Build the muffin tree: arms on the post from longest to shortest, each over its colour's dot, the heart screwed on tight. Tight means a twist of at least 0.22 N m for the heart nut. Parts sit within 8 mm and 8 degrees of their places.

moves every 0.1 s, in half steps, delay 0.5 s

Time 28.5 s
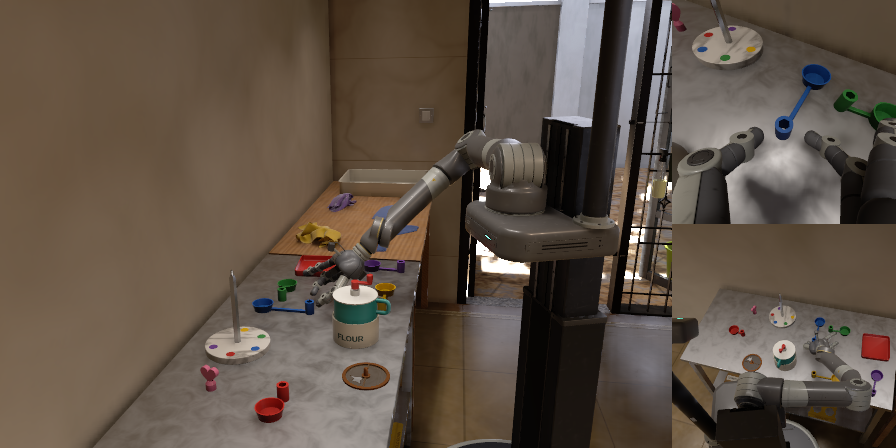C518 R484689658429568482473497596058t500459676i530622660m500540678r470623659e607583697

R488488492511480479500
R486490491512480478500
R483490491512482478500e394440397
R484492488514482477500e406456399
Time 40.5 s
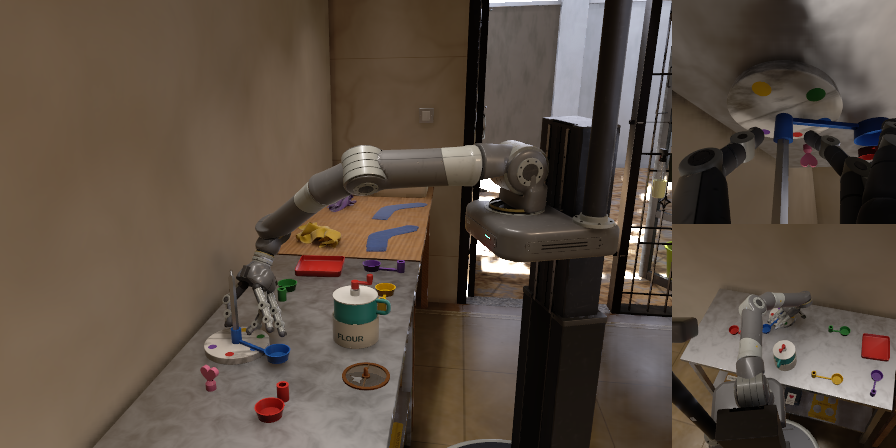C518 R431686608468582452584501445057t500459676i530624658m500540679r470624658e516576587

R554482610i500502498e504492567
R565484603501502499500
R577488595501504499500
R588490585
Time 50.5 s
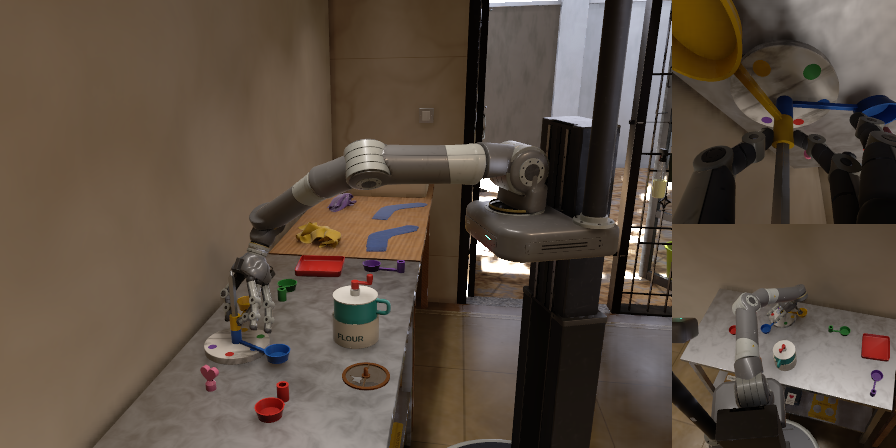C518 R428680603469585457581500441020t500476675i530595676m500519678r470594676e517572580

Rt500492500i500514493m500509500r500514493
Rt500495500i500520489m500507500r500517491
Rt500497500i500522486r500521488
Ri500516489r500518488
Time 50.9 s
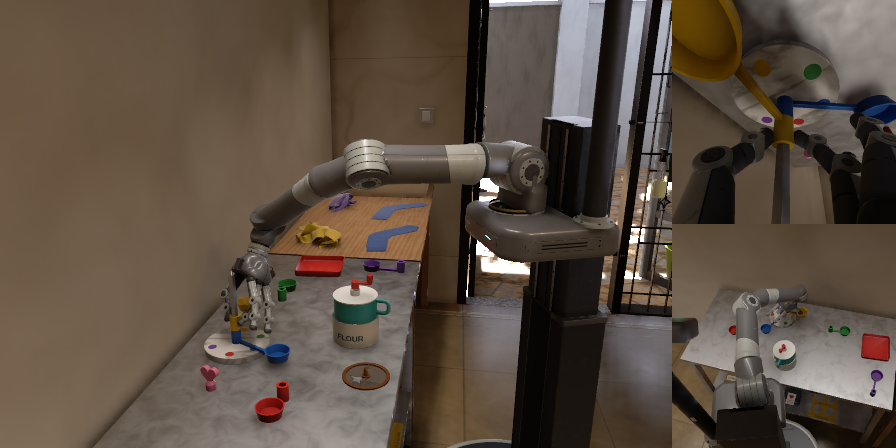C518 R428680603469585457581500441024t500474676i530595676m500521678r470594676e517572580

R508490509t500492500i500512491m500509500r500513490
R517474522t500487500i500508494m500513500r500508493
R532456541500504500500e506464495
R549446558501508499500
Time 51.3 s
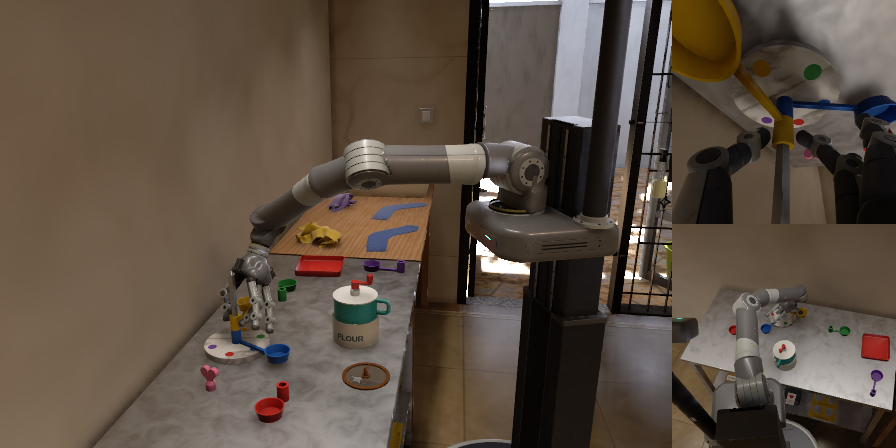C518 R428681603469585457581500441036t500469676i530605671m500528678r470604671e517573580

R564448569501514499500r500502499
R575454575501520499500
R582462579502526496500
R585472580502530496500e513456499
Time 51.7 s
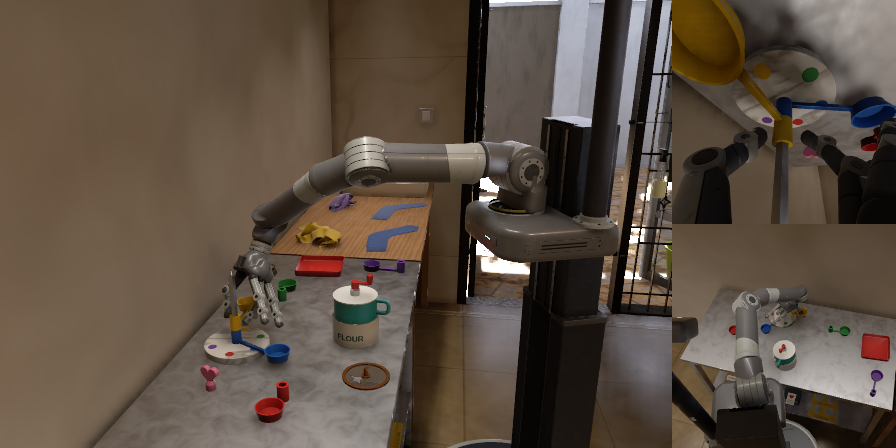C518 R430678605468585457581500441049t500463676i530623658m500536679r470622659e517570580

R588482580502534496500e510468499
R588486580502534496500e508474503
R589490581502534496500e507474510
R589492581502536496500e503480516
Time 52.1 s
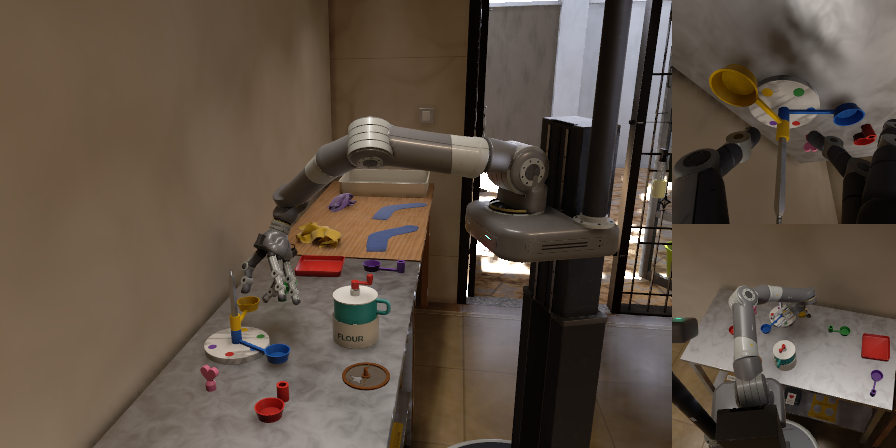C518 R443667620464585462574501433063t500456676i530624657m500542678r470625657e519558579

R589494581503536494500e502484517
R589494581503538494500e500488521
R588496580500538494500e499492528
R589498578500536494500e497496535
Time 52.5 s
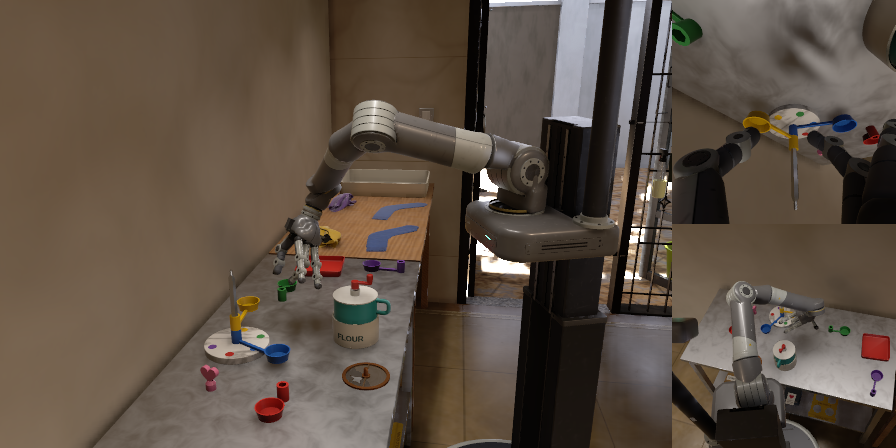C518 R462662638458586472555500416063t500455676i530624657m500542678r470625657e522550580

R588500580502536496500e497498538
R588500580502538496500e495500542
R588502580500538494500e495504548
R588504580500536494500e496508555
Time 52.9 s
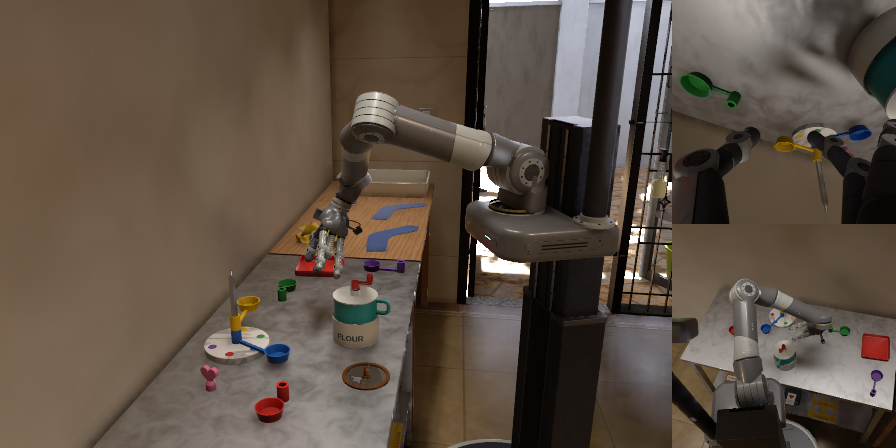C518 R482660657454588486529500404064t500455676i530624657m500542678r470625657e522546584

R588508580499536496500e496510558
R588510580499536496500e497514562
R586512581500536494500e499516565
R585514580502534496500e501520567
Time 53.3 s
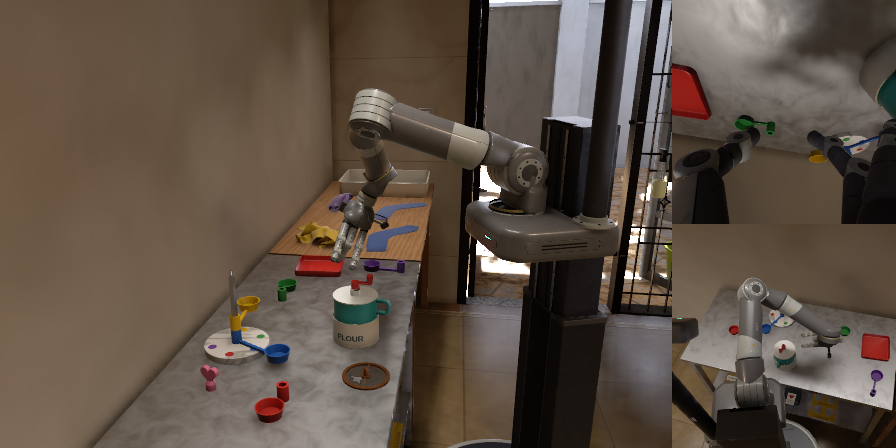C518 R502660675455589500500500400064t500455676i530624657m500542678r470625657e522545593

R585520580500534497500e504526577
R585524580499534496500e509528578
R584530581499532496500e510532577
R577536579500530497500e514540579
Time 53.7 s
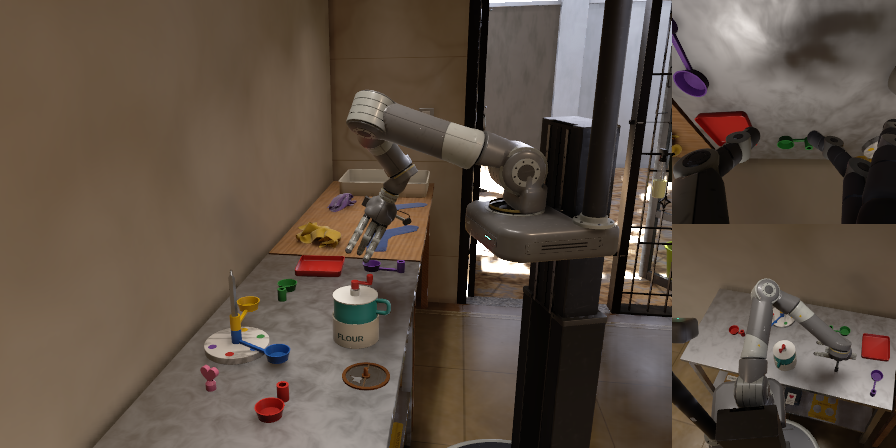C518 R522662693459591511473499404064t500455676i530624657m500542678r470625657e521547607

R565548576500528497500e516548574
R551560572499524499500e516552569
R531558555499516499500e515552556
R514548536
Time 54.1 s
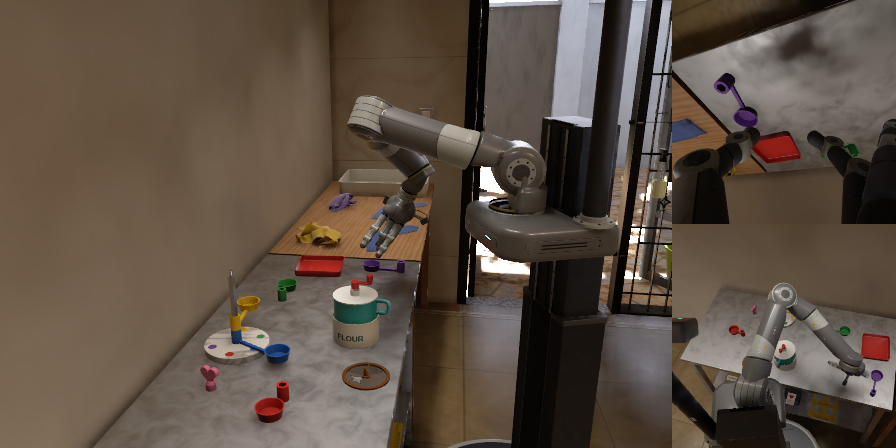C518 R541666711466592520448500414064t500455676i530624657m500542678r470625657e522552624

R503532519501502499500
R500518508
R498506504
R500502500
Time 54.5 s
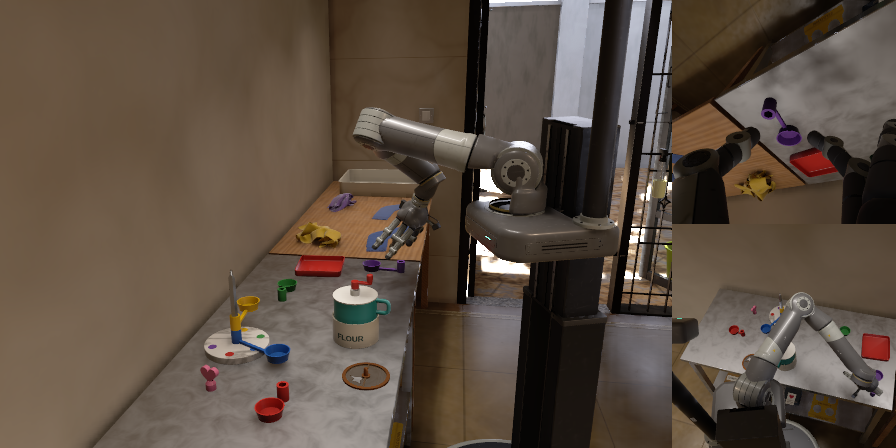C518 R556677728472593525432499427064t500455676i530624657m500542678r470625657e526562642

hold
R499500499
hold
hold
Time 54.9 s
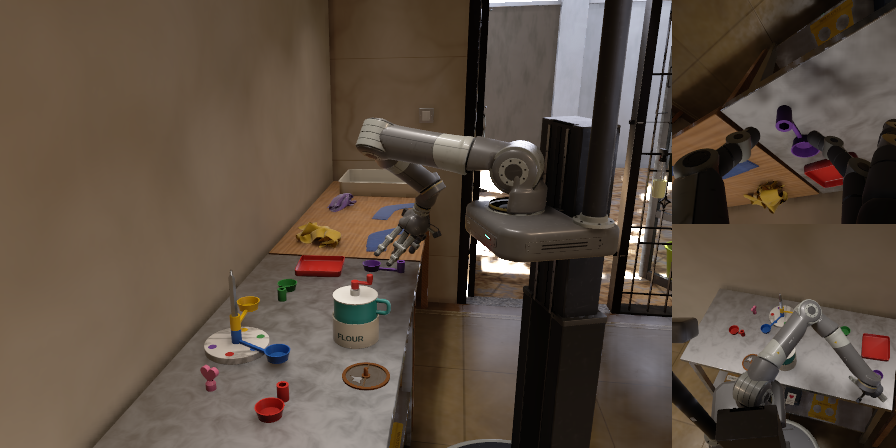C518 R558685734474593526429500430064t500455676i530624657m500542678r470625657e528568647

hold
R500500497
hold
hold
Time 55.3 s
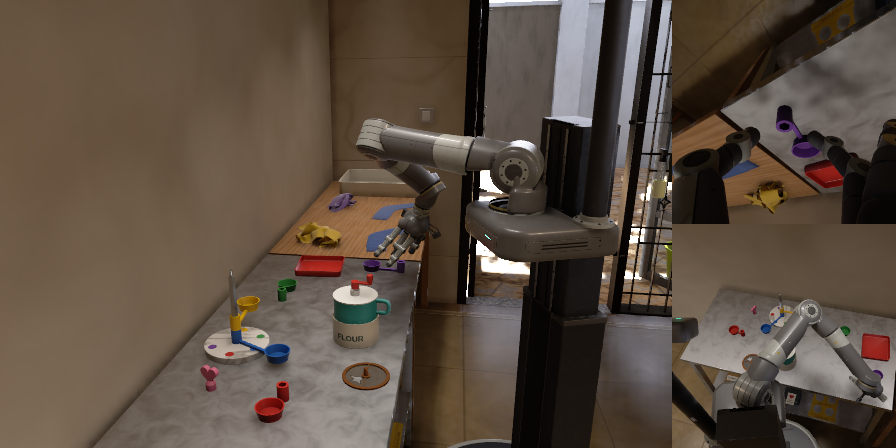C518 R557685734474593526429500430064t500455676i530624657m500542678r470625657e528569647

R498516504t500502500m500498500
R495532510t500510500m500490500
R492540512500502500500t500512500m500488500
R491538511t500512500m500487500
R493528507t500512500m500487500
R494518505t500512500m500487500
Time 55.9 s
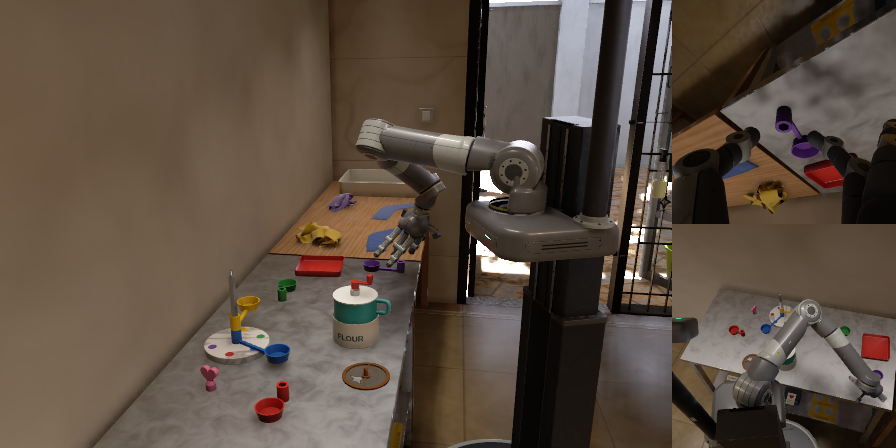C518 R557685734474593526429500430064t500455676i530624657m500542678r470625657e527569647

Rt500512500m500493500
R500502500t500505500m500494499
Rt500501500m500497499
Rt500506498i500498501m500485495r500497503
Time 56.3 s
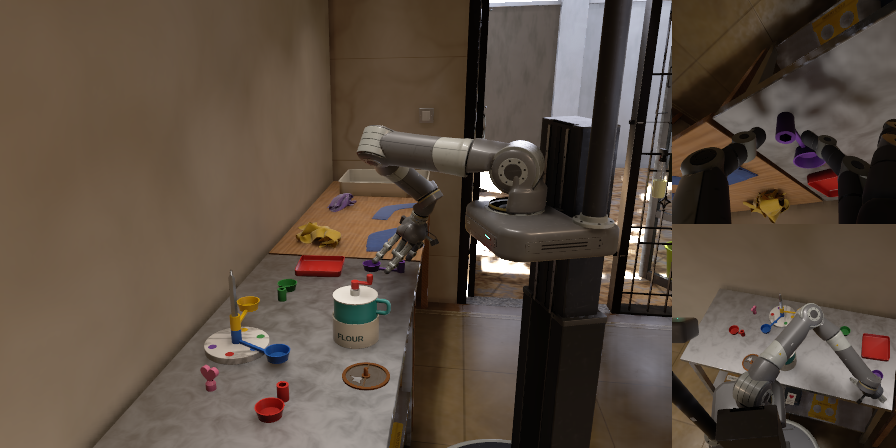C518 R556693736474593526428500430044t500465676i530624657m500532678r470625657e528574649

Rt500514495i500495504m500475490r500493506
Rt500518493i500492506m500472488r500493506
R500496500t500516493i500492506m500476489r500492506e499506499
R499480499t500516494i500492506m500477490r500492506
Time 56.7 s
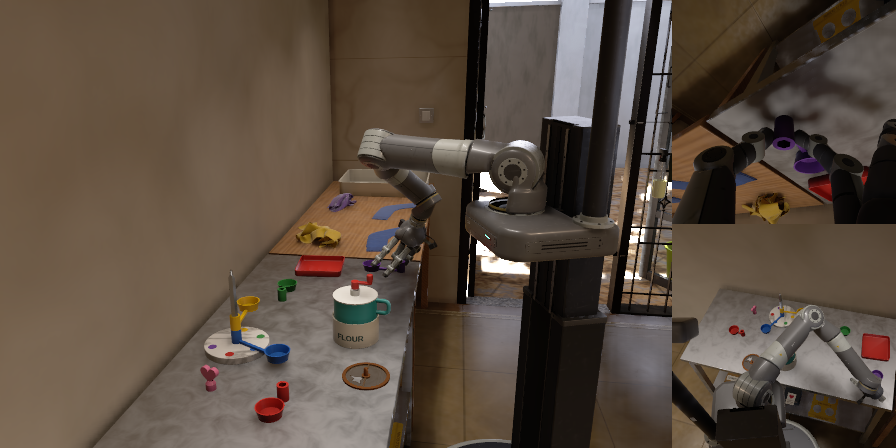C518 R555696737474593527428500430023t500476676i530624657m500522679r470625657e528576650

R495458494i500492505r500492506
R484432482501498501500t500515495i500492505r500492505
R472414469500494500500i500492505m500477491r500492505e484436452
R456412454500492500500i500492505r500492505e479434432
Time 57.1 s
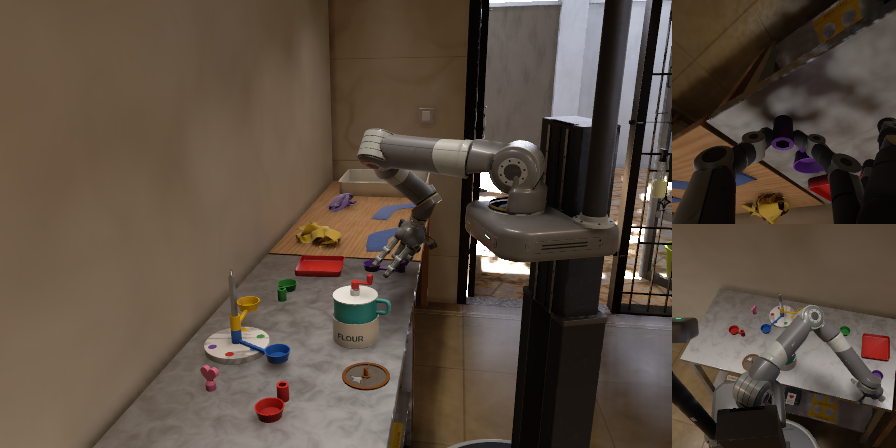C518 R555696737474593527428500430020t500476676i530618662m500519678r470619662e528576650

R444420440500492500500i500492505r500492505e479436420
R433430431500490500500t500514495i500492504r500493504e481440410
R429442424499488499500i500491504m500478491r500496502e485448406
R425448422499488499500e490452402
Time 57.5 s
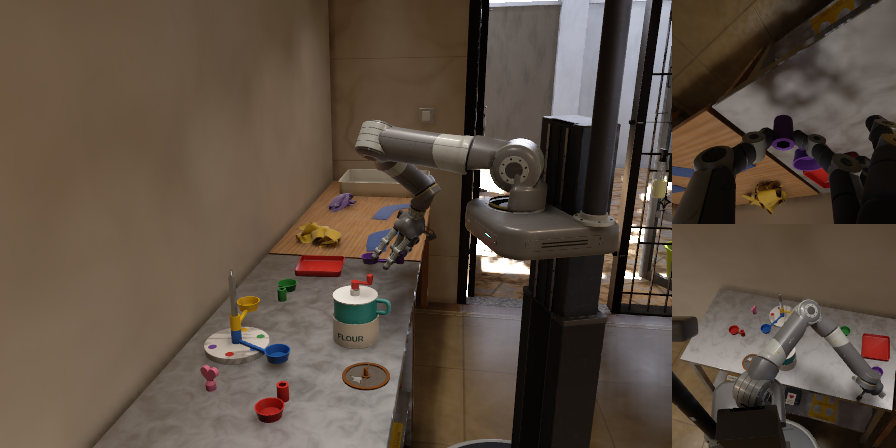C518 R553684734473592527429500429020t500476676i530609668m500519678r470609669e527570646

R423454421499488501500r500498501e495456405
R425458420499486501500e502460407
R423458421500486500500e508464407
R422460419500486500500e513466407
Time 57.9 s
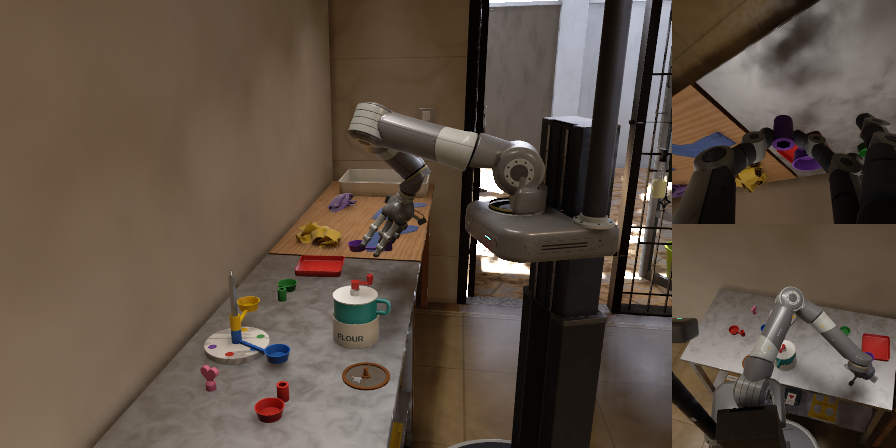C518 R540667721472592525435501424020t500476676i530600674m500520678r470600674e522556629

R422462419499488501500e517468412
R422462419499488501500e521472416
R422462419500486500500e525474421
R421464418500486500500e528476424
